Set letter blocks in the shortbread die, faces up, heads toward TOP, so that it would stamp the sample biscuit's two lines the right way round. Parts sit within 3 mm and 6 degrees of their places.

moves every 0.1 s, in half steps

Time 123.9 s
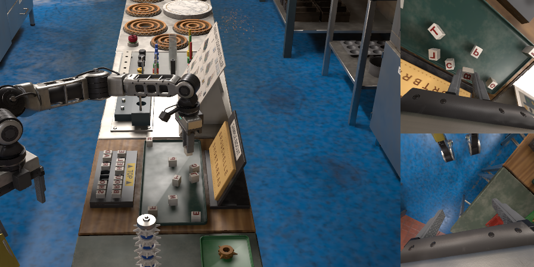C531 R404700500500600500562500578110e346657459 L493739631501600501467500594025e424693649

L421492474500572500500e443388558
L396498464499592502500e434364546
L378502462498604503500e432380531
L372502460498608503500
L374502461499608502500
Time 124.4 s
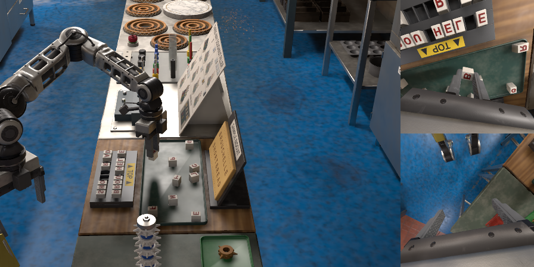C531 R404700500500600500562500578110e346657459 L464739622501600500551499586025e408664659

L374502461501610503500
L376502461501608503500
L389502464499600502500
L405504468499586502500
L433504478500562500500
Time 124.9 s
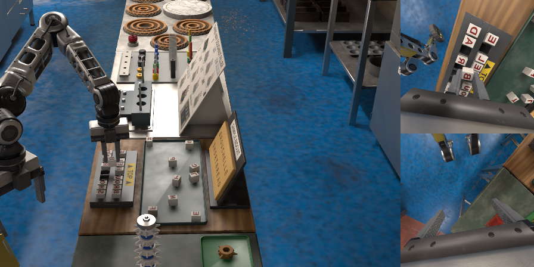C531 R404700500500600500562500578110e346657459 L435739613500600500599500516025e393654662

L459502486500538500500
L480502494499518502500
L494506498
hold
hold
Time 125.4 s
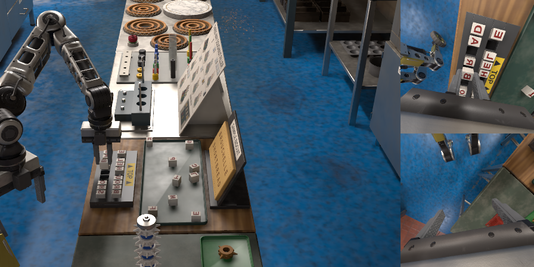C531 R404700500500600500562500578110e346657459 L431740612500600500600500504025e391653663

hold
L501514498
L501528498
L501530498500496500500
L500524500
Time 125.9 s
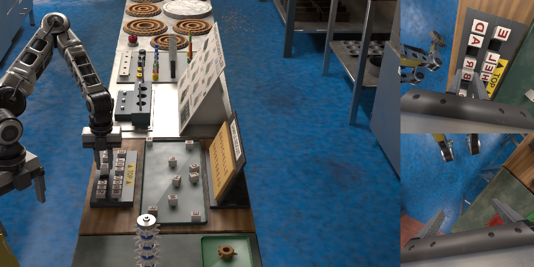C531 R404700500500600500562500578110e346657459 L432745612500600500600500506025e394654662

L500520500
L500518500500502500500
L500510500500504500500
L500506500
hold
hold
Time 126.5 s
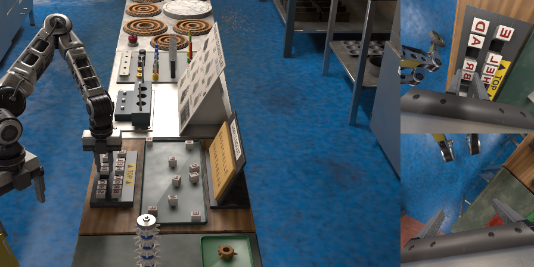C531 R404700500500600500562500578110e346657459 L432747612500600500600500505025e395655662

L500506500500500500510
L500502500
L500484500
L502462501
L513466502501496498500
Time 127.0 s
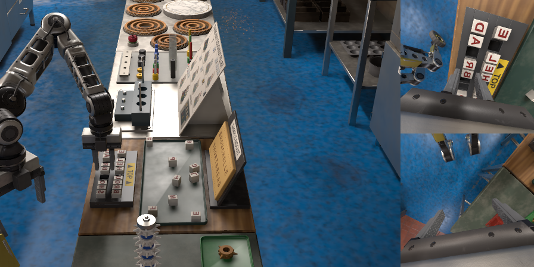C531 R404700500500600500562500578110e346657459 L432744612500600500600500505035e393654662

L531480504500492500500
L558494508500486500500
L584498512500480500500
L607500514500474500500
L621500516500470500500
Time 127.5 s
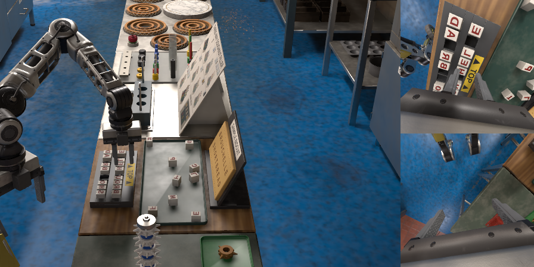C531 R404699500500600500562500578110e346657459 L449741614500600500598500519035e401660661

L627500517500468500500
L630500517501468498500
L630504517501468498500
L627510517501468498500
L615512517501470498500
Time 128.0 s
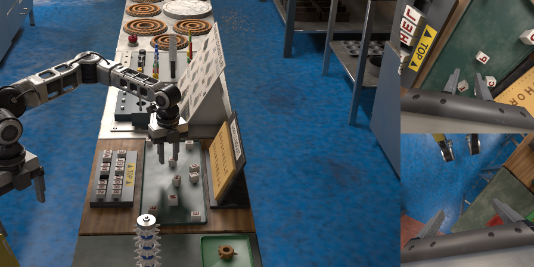C531 R404699500500600500562500578110e345657459 L483742619499600500589501547035e420685654

L597512514501474498500e561586426
L569508509501482498500
L545504505502488497500
L522504503
L509506501
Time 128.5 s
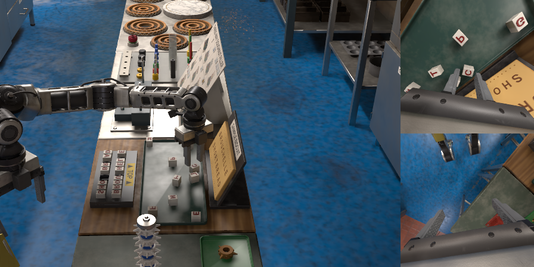C531 R404700500500600500562500578110e345657459 L499745621499600500580501560035e430698640

hold
hold
hold
L500512500
L500526500
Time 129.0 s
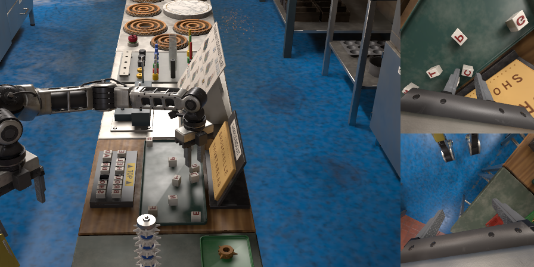C531 R404700500500600500562500578110e346657459 L499746621500600500580500559035e430699640

L500524500
L500514500
hold
hold
L500500500500500500465
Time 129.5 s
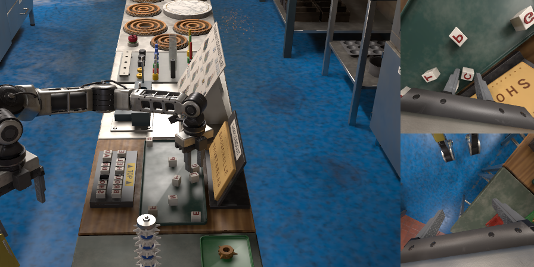C531 R404700500500600500562500578110e346657459 L499750621500600500580500559035e430700640

hold
hold
hold
L500496500
L500472500
L498448499
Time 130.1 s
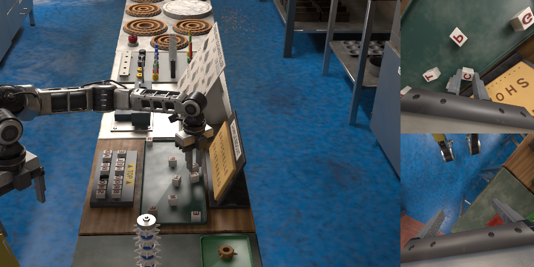C531 R404700500500600500562500578110e346657459 L499748621500600500580500559025e430699640

L490446498500504500500
L476458496500508500500
L454478490500514500500
L429494483500520500500
L411500477500528500500
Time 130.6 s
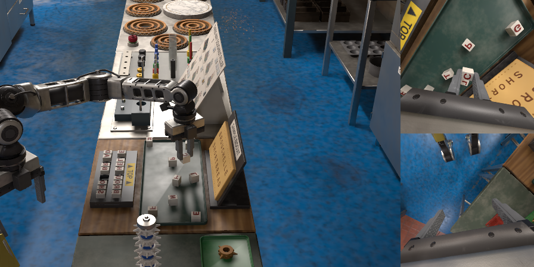C531 R404700500500600500562500578110e346657459 L490739619501600501586499551025e425692649

L399500474499532502500
L391500471498532503500
L391502471498532503500e445412530
L390502472499532502500e448432522
L395502473499532502500e451444517
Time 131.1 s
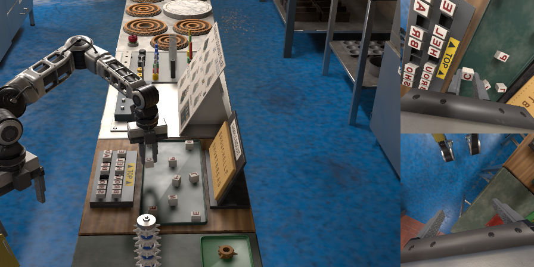C531 R404700500500600500562500578110e346657459 L462739612501600501597499524025e410669659

L403504474499528502500
L417504479499524502500
L441502486499518502500
L465502490500512500500
L485504494500506500500
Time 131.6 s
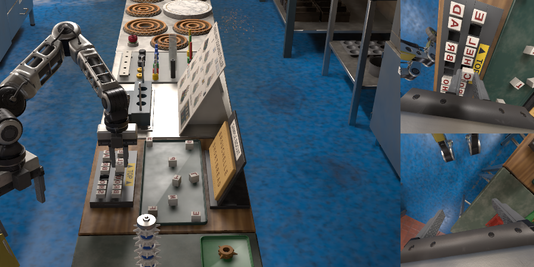C531 R404700500500600500562500578110e346657459 L443739607500600500600500505025e402661661

L496506499
L500504500
hold
hold
hold
